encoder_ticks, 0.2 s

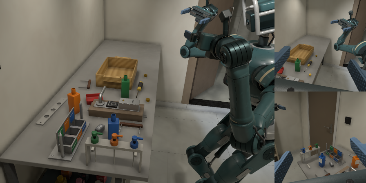R joints 53 52 32 138 -78 90 12, 293 -244 535, 73 68 -7, 67 -70 24, 110. L joints 66 40 1 95 -54 91 -27, 397 226 554, 5 -100 -7, -99 -4 -14, 110. Torso joints 392. Base. Camera 692 973 748, -10 -88 -47, -100 8 6
2654,2638,2408,3617,1162,3070,2181,110,2802,2506,2065,3124,1438,3084,1739,110,392,0,0,2048

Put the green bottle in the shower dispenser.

2656,2639,2409,3617,1164,3070,2183,110,2802,2506,2066,3126,1439,3084,1740,110,392,55,-7,2061
